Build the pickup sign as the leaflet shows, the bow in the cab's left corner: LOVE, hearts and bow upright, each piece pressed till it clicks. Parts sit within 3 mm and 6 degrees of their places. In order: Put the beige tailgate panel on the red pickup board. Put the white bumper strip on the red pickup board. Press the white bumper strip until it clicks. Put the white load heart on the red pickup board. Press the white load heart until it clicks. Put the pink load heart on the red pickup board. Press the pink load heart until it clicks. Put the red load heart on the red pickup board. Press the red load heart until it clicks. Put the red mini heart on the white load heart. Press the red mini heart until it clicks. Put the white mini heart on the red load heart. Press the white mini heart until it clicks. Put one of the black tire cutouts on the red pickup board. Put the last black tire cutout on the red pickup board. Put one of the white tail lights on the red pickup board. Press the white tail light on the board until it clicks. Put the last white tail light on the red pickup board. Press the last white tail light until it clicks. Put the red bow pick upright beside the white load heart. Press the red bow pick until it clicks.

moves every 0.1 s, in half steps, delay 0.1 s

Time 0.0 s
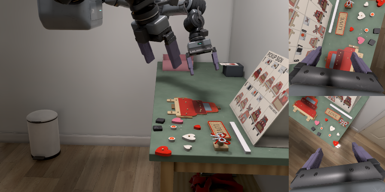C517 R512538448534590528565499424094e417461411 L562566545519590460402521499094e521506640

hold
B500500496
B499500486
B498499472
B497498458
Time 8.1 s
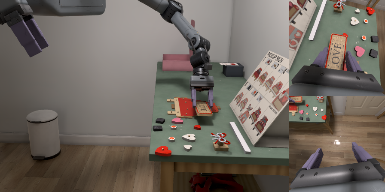C517 R437525420543590506516499401094e337449438 L558599532497577436400500504057e534507633

L473500592
L475502592
L473508590
L476514582500502500500
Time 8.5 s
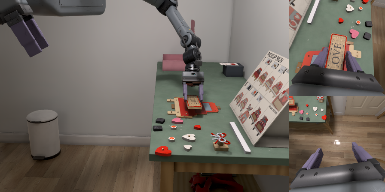C517 R437525420543590506516499401094e337449438 L552599552496577436400500506057e529498647

L481522563
L489526539
L495520518
L500512506
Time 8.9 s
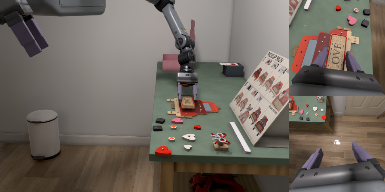C517 R437525420543590506516499401094e337449438 L549604564496577436400500507057e526494653

L500506500
hold
hold
hold
L500504500
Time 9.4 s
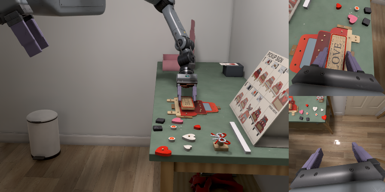C517 R437525420543590506516499401094e337449438 L549605565496577437400500507057e526495653

L500508500498500500500
L500508500
L500506500
L500506500
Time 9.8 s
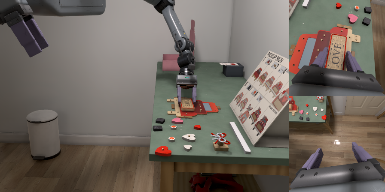C517 R437525420543590506516499401094e337449438 L548607564496577436400500507057e526496653

L500506500
hold
hold
hold
L500506498
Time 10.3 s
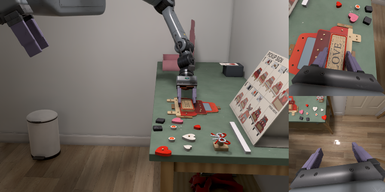C517 R437525420543590506516499401094e337449438 L548608564496577436400500507057e526497652

L500512498
L500516498
L500520498
L500520496
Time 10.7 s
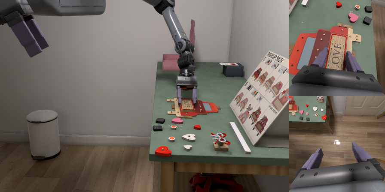C517 R437525420543590506516499401094e337449438 L548608564495576435400500507057e526497652

hold
hold
L500512498
L500504500
L500500500
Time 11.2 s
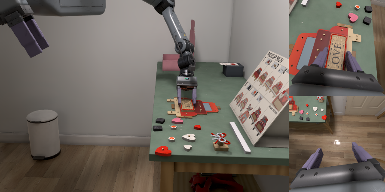C517 R437525420543590506516499401094e337449438 L548608564495576435400500507057e526497652

L500494500
hold
hold
L502498500
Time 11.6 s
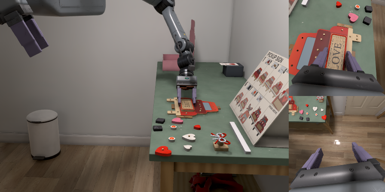C517 R437525420543590506516499401094e337449438 L548608564496577436400500507057e526497652

hold
hold
L500502500
L500506500500500500510
L500504500500500500506
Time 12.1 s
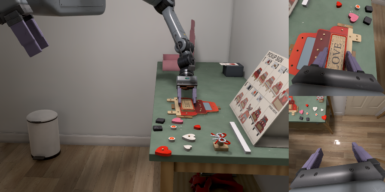C517 R437525420543590506516499401094e337449438 L549608564496577436400500507057e526497652

hold
hold
hold
hold
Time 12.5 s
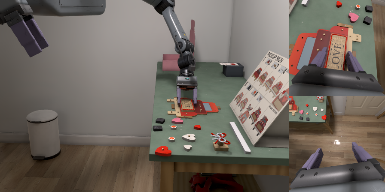C517 R437525420543590506516499401094e337449438 L549608564496577436400500507063e526497652

L500498500
L500488500
L502474498
L511464485502500500500
L525462466506500500492
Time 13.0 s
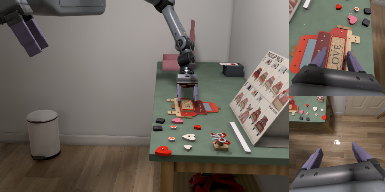C517 R437525420543590506516499401094e337449438 L549604564496577436400500507063e526495653

L541476439510502501500
L552492424512502499485
L557498416514500499500
L557502418516500499479
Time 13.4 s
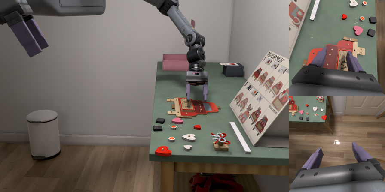C517 R437525420543590506516499401094e337449438 L559600550496581442400500507056e530499646

L559502416516500497500
L557502416516500497493
L557502416514502499500
L559502416514502499495
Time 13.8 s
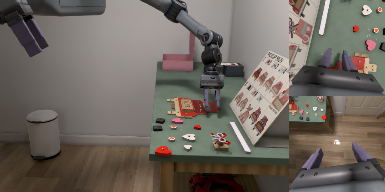C517 R437525420543590506516499401094e337449438 L571601532496588452400500508035e538507626

L557506418514500499500
L552512424514500497500
L541520441510500497500
L527522462506500498500
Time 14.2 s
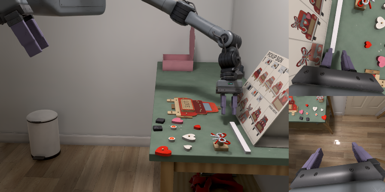C517 R437525419543590506516499401094e337449438 L583602514496592461400500509030e543508597

L513518485
hold
hold
hold
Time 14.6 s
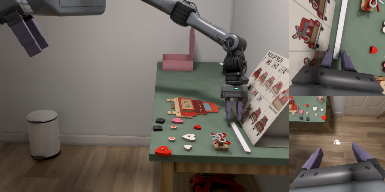C517 R437525420543590506516499401094e337449438 L586605511497593463400500509030e543508585

L500510498500498500500
L500522498
L498526500
L500520500
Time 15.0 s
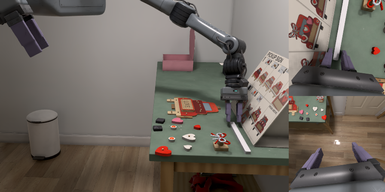C517 R437525420543590506516499401094e337449438 L586608511497593463400500508030e542509584

L502512502
L500504500
hold
L500500500500500500478
hold
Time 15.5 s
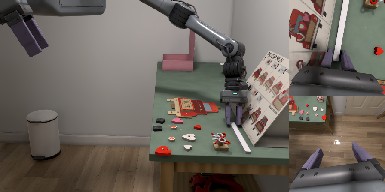C517 R437525420543590506516499401094e337449438 L586611511497593463400500508030e541510582

hold
hold
hold
hold
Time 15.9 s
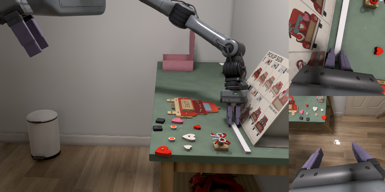C517 R437525420543590506516499401094e337449438 L586611511497593463400500508017e541510582

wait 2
L500486498
L498472502
L493458517
L481452537
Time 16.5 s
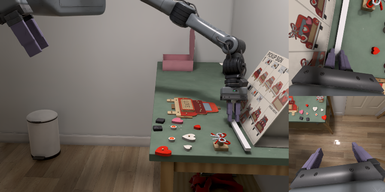C517 R437525419543590506516499401094e337449438 L586606511497593463400500508017e542509584

L465466563
L451486584
L445496594
L447498594
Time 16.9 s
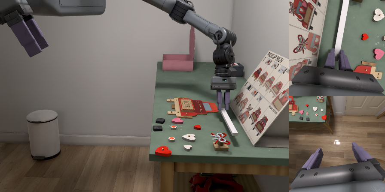C517 R437525420543590506516499401094e337449438 L577600526497593463400500507017e543507607

L447500592498500500500
L447502594
L444502596
L447500594500500502500
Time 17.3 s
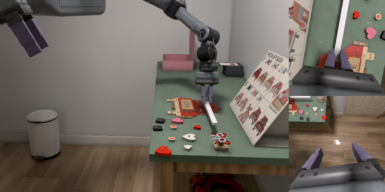C517 R437525420543590506516499401094e337449438 L565600547498593462400501507017e538503630

L447500594
L447500594
L447502594500498500500
L447502594
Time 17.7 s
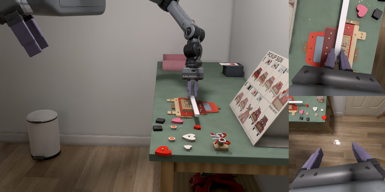C517 R437525420543590506516499401094e337449438 L554600566497593463400500507017e530494648

L447506592
L451512588
L463520567
L475526544
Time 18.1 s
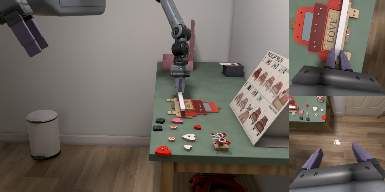C517 R437525420543590506516499401094e337449438 L542602588498593463400500506017e523482659

L488522521
L496514506
L500506500
hold
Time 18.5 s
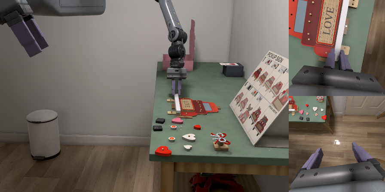C517 R437525420543590506516499401094e337449438 L539606592498593462400500506017e522481660

hold
hold
L500504500
L500506500
L500508500
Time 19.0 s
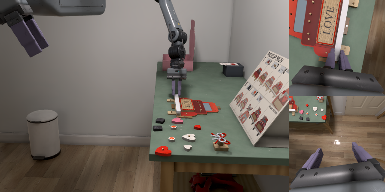C517 R437525420543590506516499401094e337449438 L539607592498593463400500506017e522482660

L500508500
L500506500
L500504500
hold
